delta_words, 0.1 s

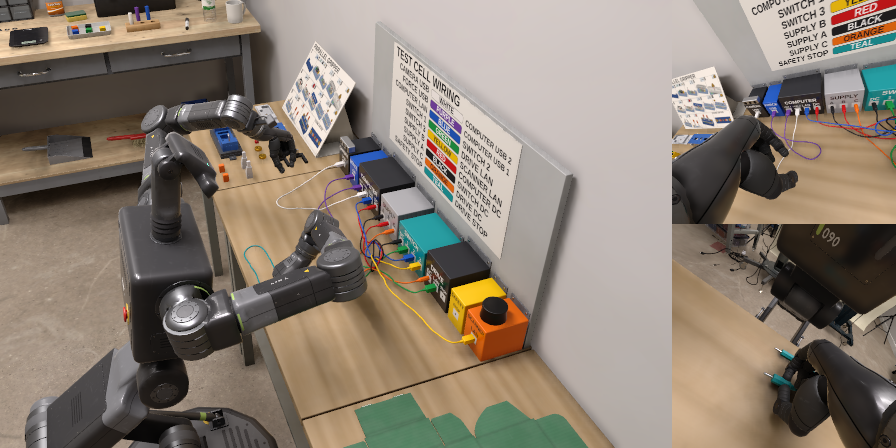R -120 1180 1255, 5 99 -10, -92 0 -40, 0, tips 18 37 104, 19 56 106, 6 43 68, -9 40 61, -21 39 55. L -141 941 1552, 20 97 -17, -64 0 -77, 11, tips 15 -28 125, 15 -66 126, 6 -43 74, -10 -40 66, -21 -39 59. Base. Camera 1183, 0 59 81, 100 0 0

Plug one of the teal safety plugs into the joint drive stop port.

R up 23t503518489i504481488m500500497r500501497l500501498 L open 1t500500499i500500499m500500500r500500500l500500500 B500500500
